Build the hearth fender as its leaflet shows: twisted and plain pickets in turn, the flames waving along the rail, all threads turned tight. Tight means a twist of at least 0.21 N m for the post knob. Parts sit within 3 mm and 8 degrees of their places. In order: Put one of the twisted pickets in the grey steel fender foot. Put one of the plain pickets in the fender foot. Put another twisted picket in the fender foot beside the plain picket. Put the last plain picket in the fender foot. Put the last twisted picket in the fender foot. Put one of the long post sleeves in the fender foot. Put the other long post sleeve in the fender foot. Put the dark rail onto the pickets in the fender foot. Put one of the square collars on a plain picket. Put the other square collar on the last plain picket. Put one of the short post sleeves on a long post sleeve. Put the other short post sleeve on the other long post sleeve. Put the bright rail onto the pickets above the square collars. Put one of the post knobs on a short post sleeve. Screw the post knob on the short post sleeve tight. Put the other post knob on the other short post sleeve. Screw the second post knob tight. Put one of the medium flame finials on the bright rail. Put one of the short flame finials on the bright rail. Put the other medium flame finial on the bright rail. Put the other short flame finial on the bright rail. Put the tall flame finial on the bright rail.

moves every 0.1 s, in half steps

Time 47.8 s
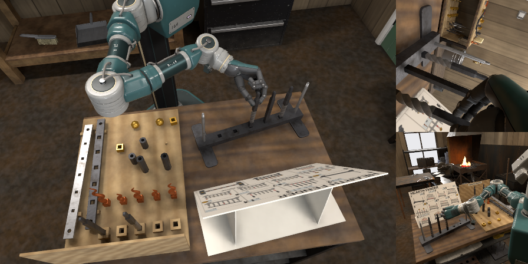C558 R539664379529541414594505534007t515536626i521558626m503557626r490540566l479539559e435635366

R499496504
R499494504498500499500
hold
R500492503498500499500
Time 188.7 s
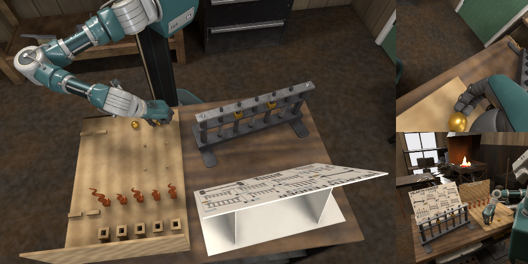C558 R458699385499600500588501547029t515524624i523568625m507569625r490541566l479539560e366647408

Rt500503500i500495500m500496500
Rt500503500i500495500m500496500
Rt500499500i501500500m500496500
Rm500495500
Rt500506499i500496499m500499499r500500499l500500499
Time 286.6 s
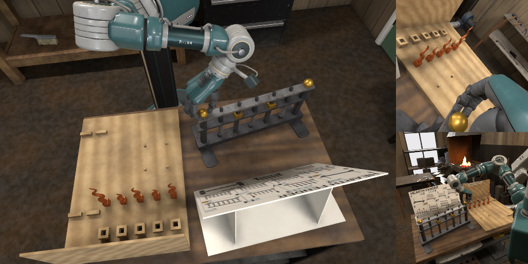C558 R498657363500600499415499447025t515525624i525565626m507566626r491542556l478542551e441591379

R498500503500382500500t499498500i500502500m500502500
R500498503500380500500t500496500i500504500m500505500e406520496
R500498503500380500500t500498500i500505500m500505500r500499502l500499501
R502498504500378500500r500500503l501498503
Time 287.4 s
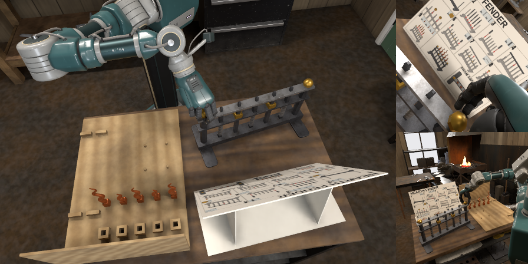C558 R498657363499600500564500424034t514522624i524571625m507572625r490540564l478540556e401612379

R502500501500402500500r500500502
R502500501501404498500l500500502
R500500503501406498500l500500502
R500498503503406500500
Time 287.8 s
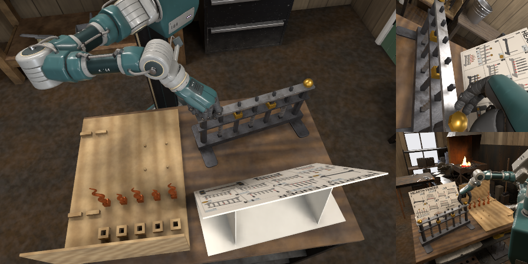C558 R498657363499600499599501483034t514522624i523571625m507572625r490540565l478540558e395621380

R500498500503404500500e523508485
R500500500503398500500e543512474
R500500503503388500500
R502498504501382498500
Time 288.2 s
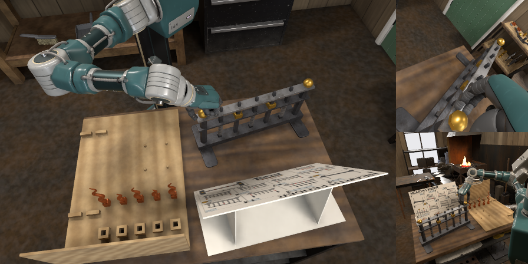C558 R498657363499600500583501556034t514522624i523571625m507572625r490540565l478540559e403622375

R502498504500378500500
R499500504502378501500e604482472
R499500504500378503500e608472480
R499498504499386502500
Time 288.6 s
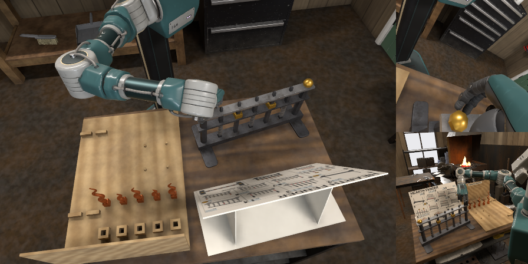C558 R498657363499600499509501600034t514522624i523571625m507572625r490540565l478540559e423618369

R499498504499404502500
R499500504500416503500e565472503
R500500503500436503500e549450511
R500496503499466502500
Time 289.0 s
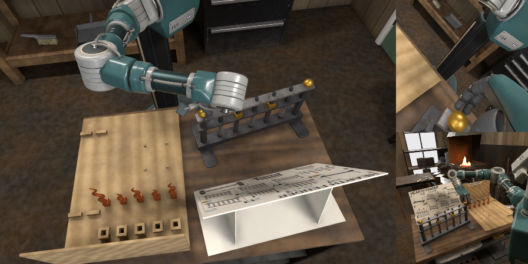C558 R498657364499600500457500590034t514522624i523571625m507572625r490540565l478540559e437612370

hold
hold
hold
Rt501504500i500496500m500495500
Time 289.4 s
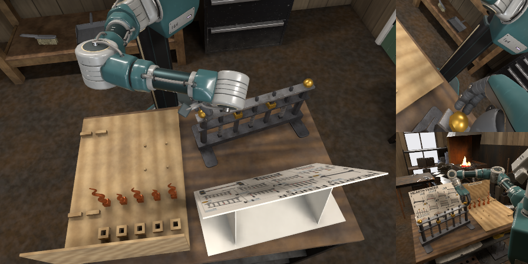C558 R498657363499600499455500589034t514522624i523571625m507572625r490540565l478540559e438610370

hold
Ri500495500
Rt500503500i500495500m500495500
Rm500495500
Rt500498500i501500500m500498500
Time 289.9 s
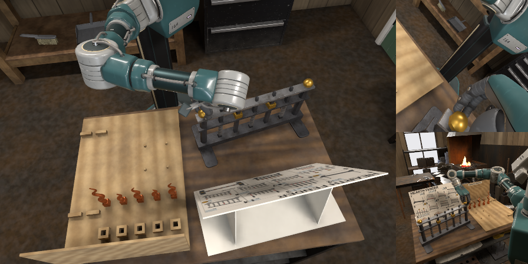C558 R498657363499600499455500589024t515526624i524565626m507565626r490540565l478540559e438610370

Rt500504499i500498499m499499499
Rt501512497i499495498m499496497r500500498l501500498
Rt501512498r500500497
Ri499494499m500494498l501500497
R499498504500522500500r500500497
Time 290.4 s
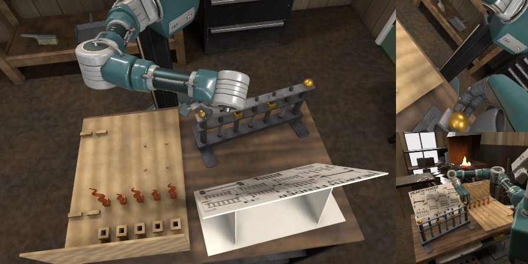C558 R498657363499600499455500589022t515528624i524565625m506565624r491540563l479540557e438610370

R499498504499568502500t501510498i499493499r500500497l500500498e457502501
R500498503498606499500t501512497i499492498m500494498l500500498
R500498503498620499500t501513497r499500497l500500498e404510510
R499498502501622498500t502515496i499491498m500493498l500501498
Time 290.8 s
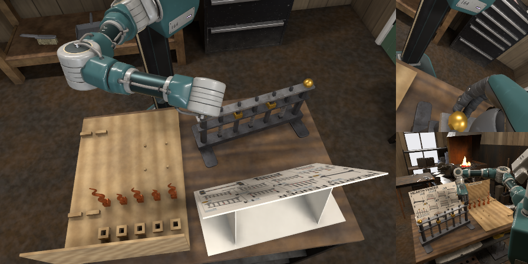C558 R498657363498600498519502598022t514528624i524564625m506564625r491540560l479540554e424612371

R499498502501622498500t502516495i498491497r500501497l500501498e395518523
R500498503498620499500r500501498l500501498
R500500503498616499500m499492497l500501498
R500498503500612497500t503515496r500501499e421524531
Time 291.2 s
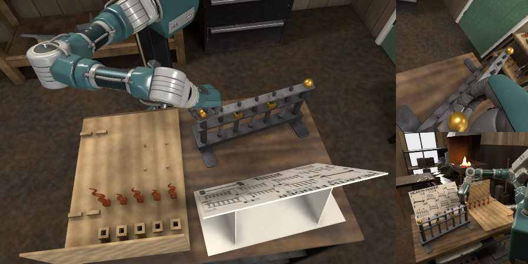C558 R498657363498600500587502549021t514528624i524564625m506564625r490541557l478541552e404616376

R500498503500604497500
R500498503498596499500
R500498503500594500500r499501499
R500498503500594500500
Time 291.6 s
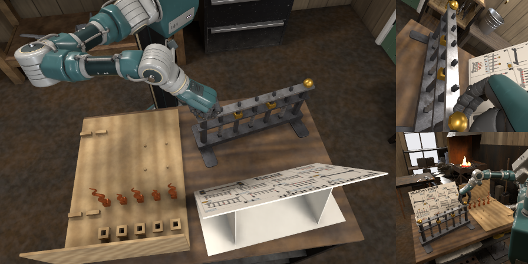C558 R498657363499600500598501479021t515528624i523564625m506563625r490542557l478541551e394619381

R500498503498594499500e508498496
R500498503498598499500
R500498503500602500500e547474480
R500498503499608502500
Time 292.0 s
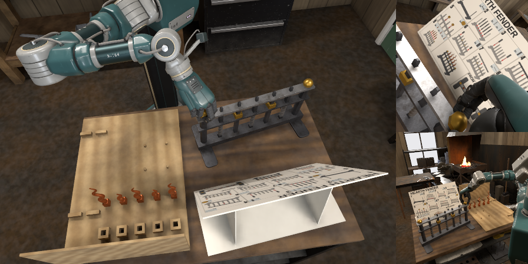C558 R498657363500600500561500421021t515528624i523564625m506563625r490542556l478542551e400615378

R500498503499614502500
R500498503499620502500t501516496m500494498r500501500e607426486
R500498503500624500500e614428496
R500498503499624502500
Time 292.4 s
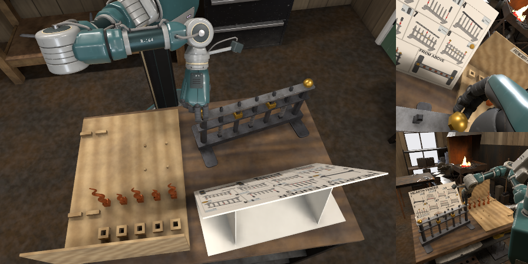C558 R498657363501600500480500402021t514527624i523564625m506564625r490543556l478542551e421602375

R500500503500622503500e606450507
R500500503500622503500e595446519
R498498503500624503500e582456523
R499498504502594501500e555474515
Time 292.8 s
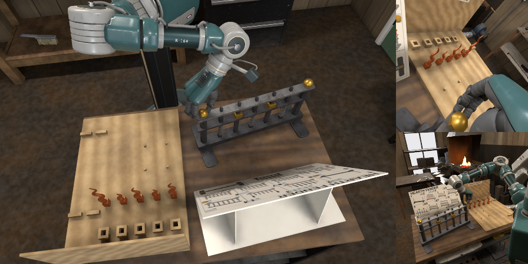C558 R498657363500600498412499453021t513528624i523564625m506564625r490543556l478542551e440592378

R499498504502546501500
hold
hold
Rt503516496i499492498
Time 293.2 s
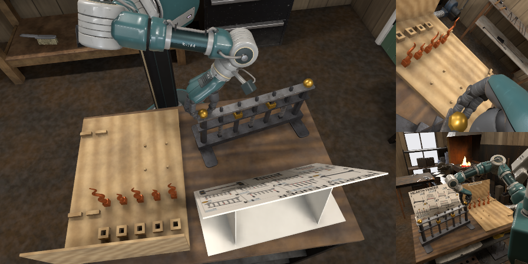C558 R498657363500600498404499472021t514528624i523564625m506564625r490543556l478542551e443590379

Rt501508498i500496499m500497499
R500498503500490500500t499500500i499500500m500501500
R500500503500452500500t500499500i500501500
R499500502500410500500t500498500i500502500m500502500e450498501
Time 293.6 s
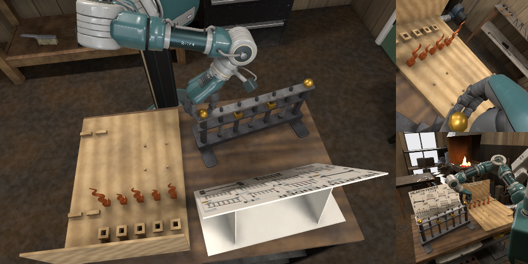C558 R498657363499600499409499458024t514526624i523566625m506565625r490543556l478542551e442590379

R499498502500390500500t500498500i500502500m500502500
R500498503500386500500t500497500i500503500m500503500
R500498503500386500500t500496500i500504500m500505500r500499504l501498502e400530494
R500498503500384500500t501497500l501498505e388560491
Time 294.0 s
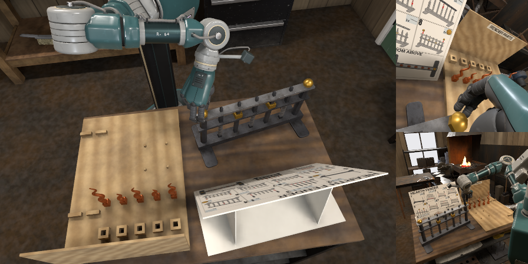C558 R498657363499600500469500405030t514523624i524569625m506568625r490543557l478541551e425593378

R500498503500384500500t501499500i500502500r500498507l500499504
R499500502501386498500l500499503
R500498503500390497500i500501500r500499504l500500502
R500498503500394497500
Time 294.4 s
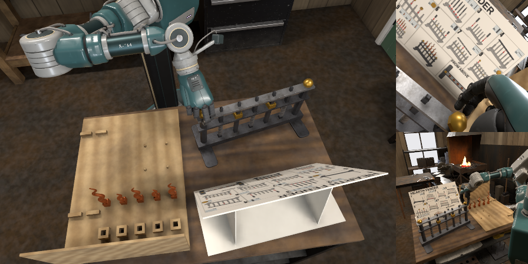C558 R498657363499600500549500413034t515522624i524571625m506571625r490540564l478539556e403610378

R500500503501398498500r500500502l501500502e438558517
R502500501501402498500m501500500
R502498501501404498500l500500502
R500500503501406498500r500500501l500500502
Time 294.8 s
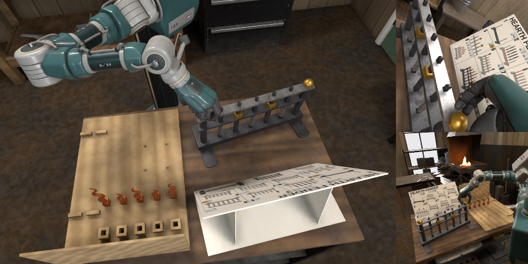C558 R498657363498600499595501468034t515522624i524571625m506571625r490540566l479539558e394619380

R499498502503404500500e517514487
R499498502503400500500
R502500501503398500500
R503498502500392500500
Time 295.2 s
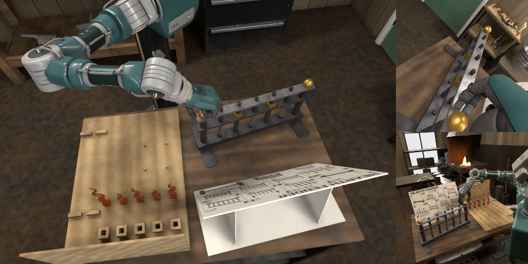C558 R498657363498600500593502538034t515522624i524571625m507571625r490540566l478539560e401620377

R502498504500388500500e584480469
R501498506500386500500
R499500504502384501500e602482475
R499500504502384501500
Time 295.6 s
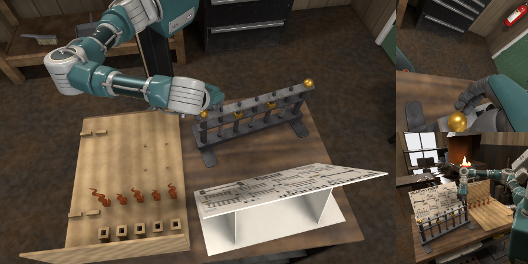C558 R498657363499600499535501594034t515522624i524571625m507571625r490540566l478539560e420616371

R500498503500388503500e597486489
R500498503499422502500
R499498504499466502500
R496500502
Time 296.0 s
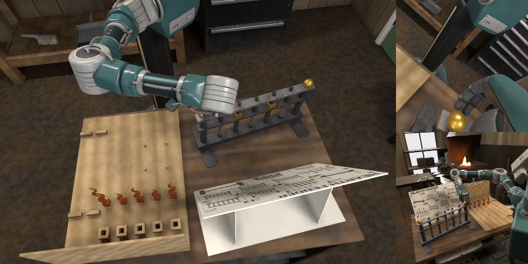C558 R498657364499600499480501598034t515522624i524571625m507571625r490540566l478539560e433614369

hold
hold
hold
Rt500505500i500495500m500495500
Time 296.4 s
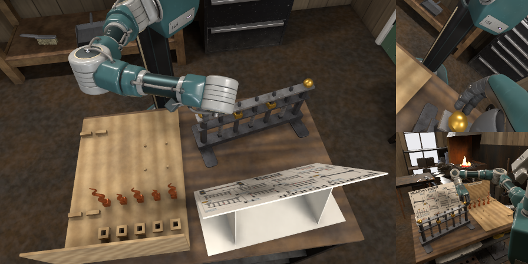C558 R498657363499600499480501598034t515522624i524571625m507571625r490540566l478539560e433614369

hold
Rt500505500i500495500m500495500
Rt500501500i500495500m500495500
Rt500499500i500495500m500495500
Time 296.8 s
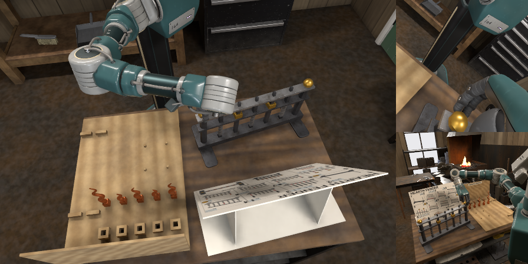C558 R498657363499600499480501598025t515526625i524566626m507566626r490540566l478539560e433614369

Rt500501500i500499500m500499500
Rt501508498i499498499m499498498r500500499l500500499
Rt501515496i499496498m499495497r500500497l501500497
Rt502519495i499492498m499492497
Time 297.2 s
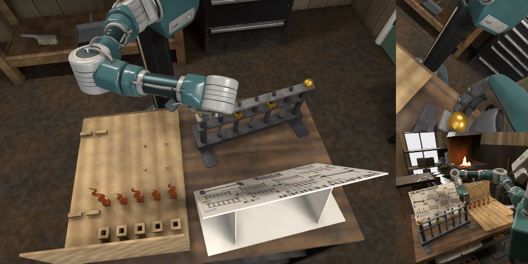C558 R498657363499600499480501598023t515527624i523565625m506565625r490540565l478539559e433614369

Rm500492497r500500497
R499498504500518500500i499491498r500500497l501501497
R499498504500560500500m500492497
R500498503500598500500r500500497e423508508
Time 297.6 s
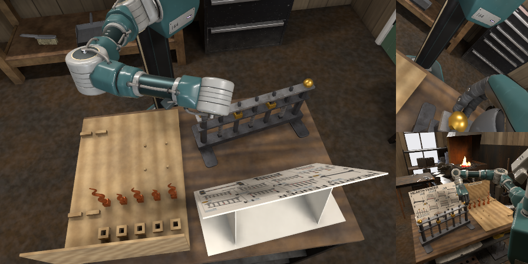C558 R498657363498600499498501600022t515527624i524564625m506565625r490540562l479540555e429615369

R500498503498612499500r500500497l500500498
R500498503498616499500
R500498503498616499500r500501497l500500498e400518529
R500498503500614497500
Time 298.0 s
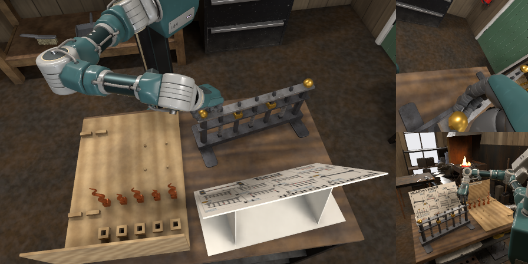C558 R498657363498600499573502568022t515528624i524564626m506565625r490540559l479540553e409618374

R500498503500610497500
R500498503500606497500r500501498l500501499
R500498503498600499500e456510523
R500498503500598500500
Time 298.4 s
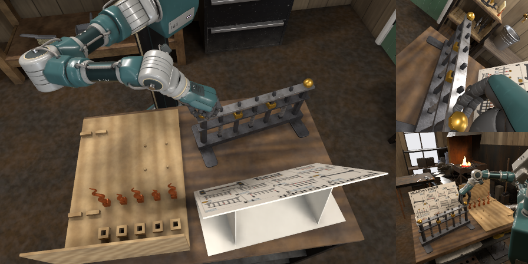C558 R498657363499600500600501498022t515528624i524564626m506565625r490542556l478541551e396621379

R500498503500596500500r499502499l500501499
R500498503500596500500
R500498503498598499500
R500498503498602499500e544452487
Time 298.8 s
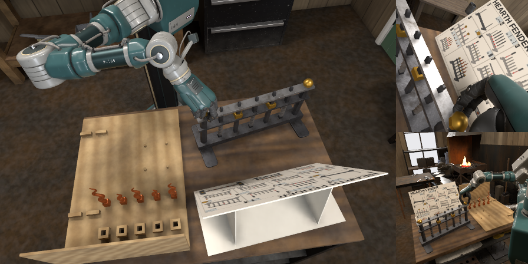C558 R498657363499600500575501434022t514528624i524564625m506565625r490543556l478542551e397619379

R500498503499606502500
R500498503499610502500
R500500503499614502500e604430486
R500500503500616500500
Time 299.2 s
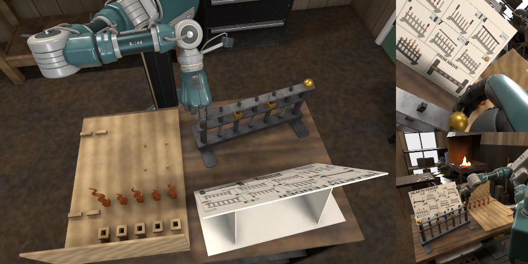C558 R498657363501600500507499400022t514528624i524564625m506565625r489543556l478542551e414605376

R499498502500618503500e610450495
R499500502500618503500e605460502
R500500503500618503500e595460512
R499500504500616503500e584456521
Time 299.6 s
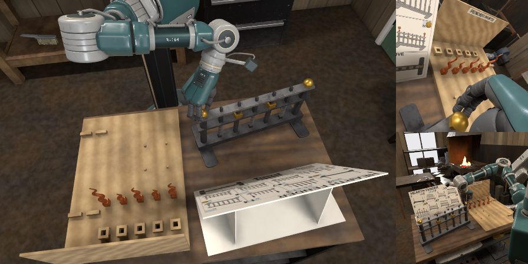C558 R498657363501600498430499429022t514528624i524564625m506565625r489543556l478542551e435595376

R499498504502606501500e566468518
R499498504502566501500
hold
Rt503514497i498494498m500493498
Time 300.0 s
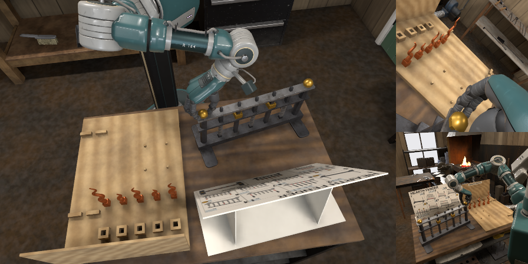C558 R498657363500600499404499472022t514528624i524564626m506565625r489543556l478542551e443591379

R499498504500500500500t503511497i499495498m500495498
Rt503513497i499494498m500494498
Rt502512497i499494498m500495498
Rt501508498i499496499m500496499
Rt500502500i500499500m500499500
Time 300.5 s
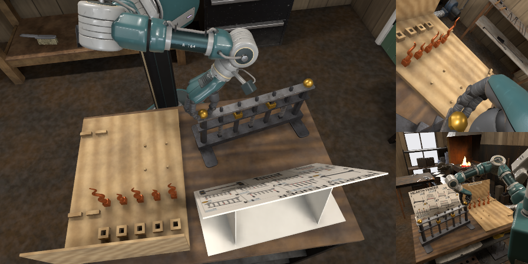C558 R498657363500600499404499472022t515527624i524564625m507565625r489543556l478542551e443591379

R500498503500488500500t500499500i500501500m500501500
R500500503500450500500t500499500i500501500m500501500
R499500502500410500500t500498500i500502500m500502500
R499498502500392500500t500498500i500502500m500503500e431504500
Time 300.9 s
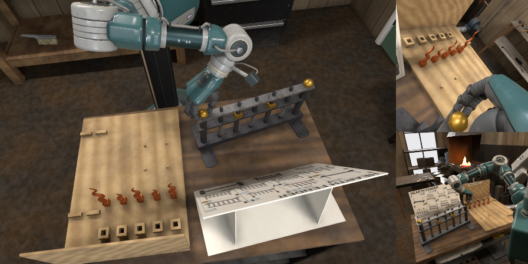C558 R498657363500600499419499441026t515525625i524566626m507566626r489543556l478542551e438592378

R500498503500390500500t500496500i500505500m500506500r500499502l500499501
R500498503500390500500t500497500m500504500r500498504l500498504
R500498503500388500500t500498500r501496505l501498506
R500498503500388500500r500498506l500500504
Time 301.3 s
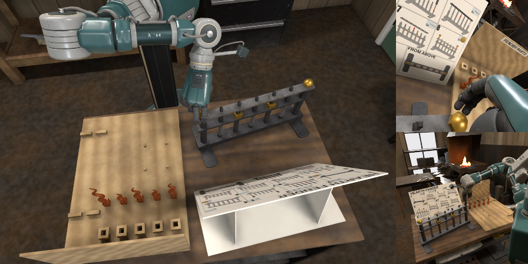C558 R498657363499600500488500401034t515522625i524571626m507571626r490541559l478540554e419597378

R500500503500390500500r500500504l501500502
R500498503500392497500r500501503l500500502
R499500502501394498500r500500502
R499500502501398498500r500500502
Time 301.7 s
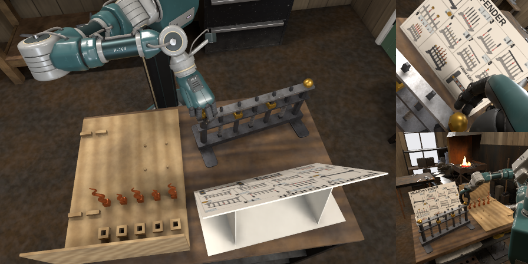C558 R498657363499600500562501422035t515522625i524571626m507571626r490541564l478540557e400613379

R500500503501402498500r500500502l500500502
R500500503501404498500t500501500e477528508
R502498501501404498500l501500501
R500498500503402500500e514518488
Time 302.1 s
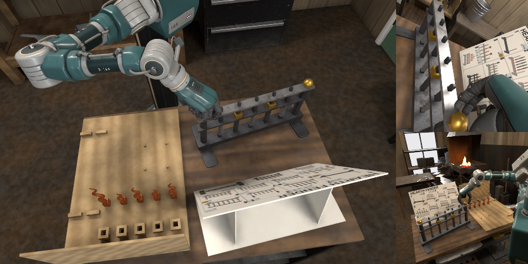C558 R498657363498600499598501481034t515522625i524571626m507571626r490541566l478540559e395620380

R499500502503398500500l501499501
R499500502503394500500
R502498504500392500500
R502498504500390500500
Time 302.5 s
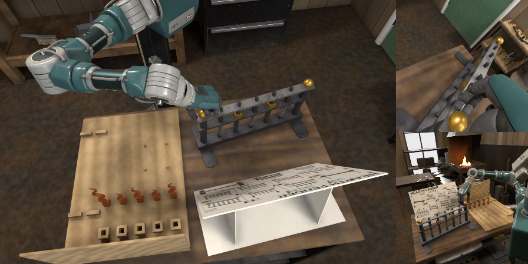C558 R498658363498600499584502554034t515523625i524571626m507571626r490540566l479539560e405620375

R502498504502388501500e592478472
R500500503502404501500
R499498504500446500500
hold
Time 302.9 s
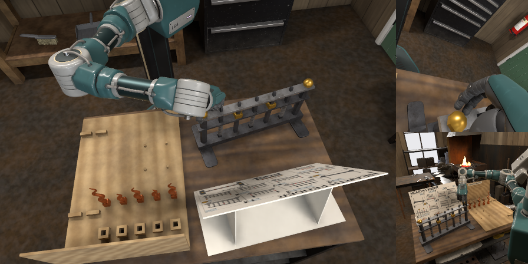C558 R498658363499600499535501594034t515523625i524571626m507571626r490540566l479539560e419617370

R498498503
hold
hold
hold
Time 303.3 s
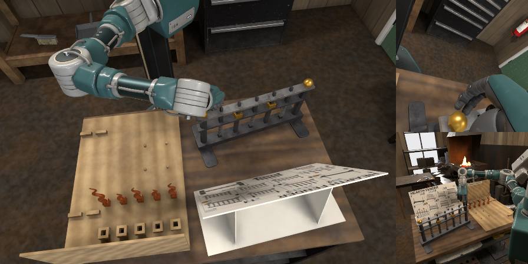C558 R498658363499600499535501594034t515523625i524571626m507571626r490540566l479539560e420617370

hold
R500500503
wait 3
Rt500505500i500495500m499494500
Ri500494500
Rt500505500i500494500m500494500
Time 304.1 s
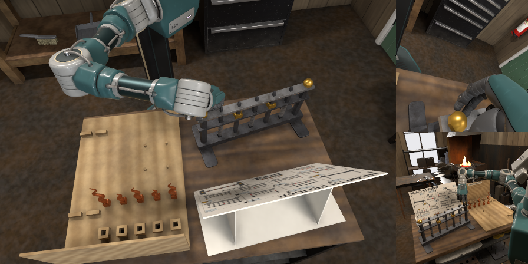C558 R498658363499600499535501594027t515526625i524568626m506567626r490540566l479539560e420617370

Rt500500499i500494500m500494500
Ri500496500m500494500
Rt500503499i499498499m500498499
Rt501511498i499496498m500497497r500500499l500500498
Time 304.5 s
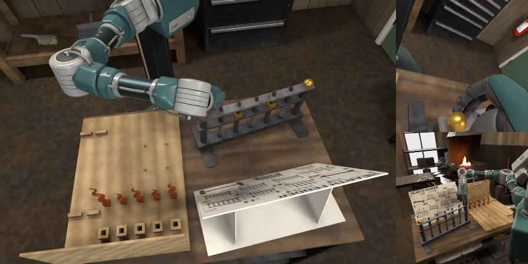C558 R498658364499600499535501594024t515525624i524564626m506563626r490540566l479539560e420617370

Rt502518496i499493497m500495496r500500497
R499498502500516500500t502519495i499491497m500492496l501500497
R500498503500558500500r500500497
R499498504500594500500r500500497l501501497e420512521
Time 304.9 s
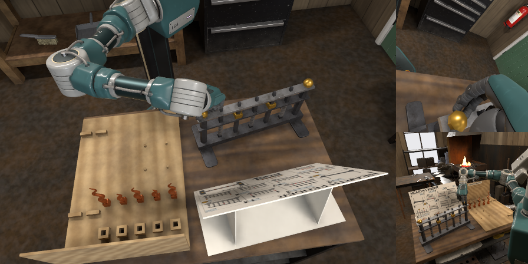C558 R498658363498600499551502586021t515528624i524565625m507563625r490540563l479539557e415618371

R499498504500610500500
R499498504498610499500t503516496r500500497l500500498
R499498504498606499500r500500497l500500498
R499498504498602499500
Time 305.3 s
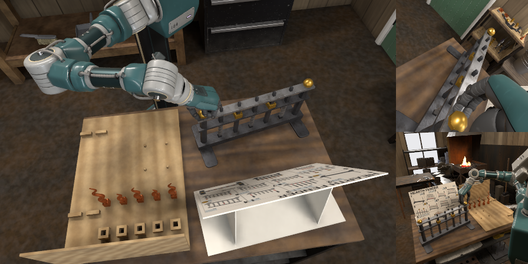C558 R498658363498600500597502524021t514528624i524564625m507564625r490540560l479539554e399622377

R501498506498600499500m499492497r500501497l500501498
R501498506498598499500e482498512
R502498504498596499500
R502498504500596500500t504517495r499501499l500501499
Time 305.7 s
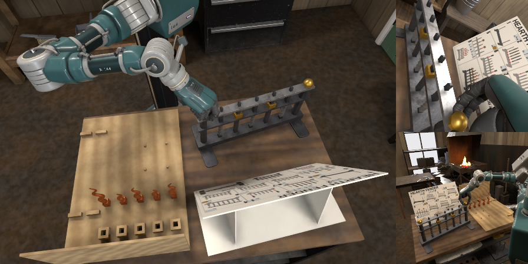C558 R498658363499600500589501455021t514528624i524564625m506563625r490541557l479540552e395622380

R502498504500600500500e538460488
R502498504497606500500
R502498504496612502500t505517495r500501499l500501499
R502498504499614502500e600434481
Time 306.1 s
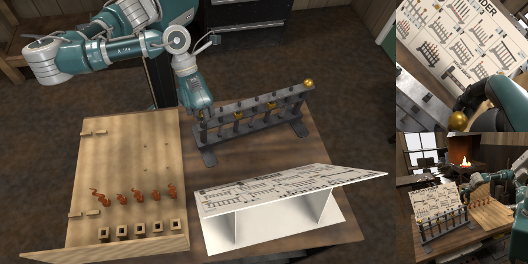C558 R498658363500600500534500406021t514528624i524564625m506563625r490542556l478542551e406612376

R502498504499612502500
R503498502499612502500e605450492
R503498502498612503500e604446503
R502498504499612504500e599436517
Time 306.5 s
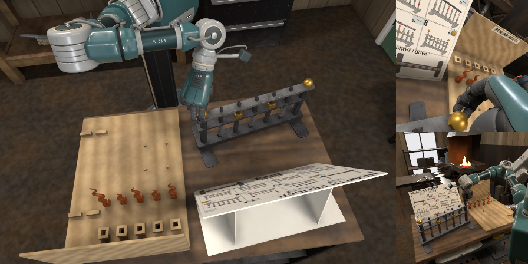C558 R498657363501600500455500411021t514528624i524564625m506563625r490542556l478542551e428600375

R503498502499612502500e586448521
R502498501499614502500e576460521
R502498501499588502500
R502498501499544502500
